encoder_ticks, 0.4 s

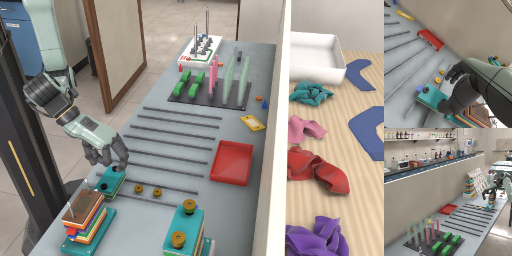R joints 89 0 120 31 -95 -50, 204 -405 116, 0 -4 -100, 86 -50 2, 66, tips 20 14 149, 31 98 150, 8 98 150, -13 49 79. Torso joints 681. Base. Camera 263 -1124 731, 21 78 -59, 96 -27 -1
3059,2043,3412,2403,969,1483,66,20,14,149,31,98,150,8,98,150,-13,49,79,681,0,0,2048

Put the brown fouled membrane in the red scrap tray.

3094,2183,3398,2437,839,1536,66,20,14,149,31,99,150,8,99,150,-13,48,79,681,0,0,2048
